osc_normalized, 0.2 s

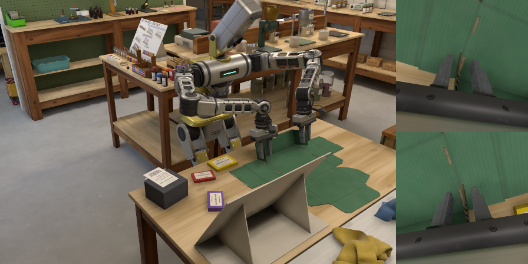R 500 -112 54, 20 0 -98, -11 -99 -2, 30. L 505 129 54, 21 -1 -98, 9 -100 2, 30. Base. Camera 1437 -1091 842, -74 50 -46, 57 82 -1

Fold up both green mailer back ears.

[0.048, -0.032, 0.172, 0.004, -0.040, 0.011, 0.08, 0.044, 0.036, 0.173, -0.001, -0.034, -0.012, 0.08, 0.000, 0.000, 0.000]
